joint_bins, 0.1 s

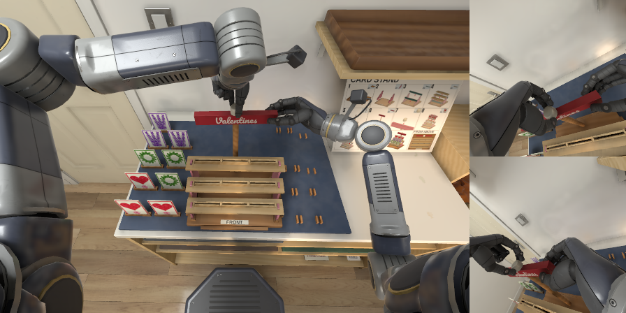R joints 58 31 -54 102 83 -61 34, 508 -100 306, -2 97 -26, 100 2 -1, 18, tips 15 31 124, 21 63 126, 4 64 125, -12 64 122, -27 66 109. L joints 12 105 -85 92 68 -93 88, 507 -7 338, 0 0 -100, -99 -16 0, 24, tips 15 -26 125, 24 -64 125, 6 -65 125, -10 -40 66, -21 -39 60. Torso joints 631. Base. Head 0 54. Camera 107 -3 682, 58 0 -82, 0 -100 0

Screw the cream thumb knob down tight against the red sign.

128 128 128 128 128 128 127 47 128 128 128 128 128 128 128 128 128 128 128 128 128 128 128 141 122 134 131 135 150 84 18 129 123 127 128 131 128 128 130 127 128 128 126 128 128 126 128 128 128 128 128 128
